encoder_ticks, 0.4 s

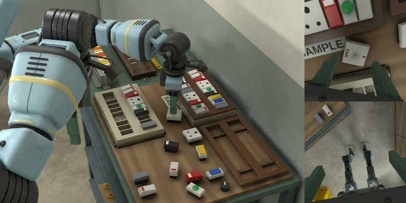R joints 144 18 -71 89 -64 115 -99, 428 -62 359, 0 0 -100, 0 -100 0, 110. L joints 117 46 -87 70 -91 92 22, 612 365 75, -1 -1 -100, -5 -100 1, 56. Torso joints 387. Base. Camera 628 -751 934, -6 79 -60, 100 6 -2
3682,2253,1237,3062,1319,3353,922,110,3385,2566,1054,2849,1016,3091,2295,56,387,0,0,2048

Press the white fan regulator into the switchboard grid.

3682,2253,1237,3062,1319,3353,922,110,3365,2566,1051,2849,1007,3069,2291,56,387,0,0,2048
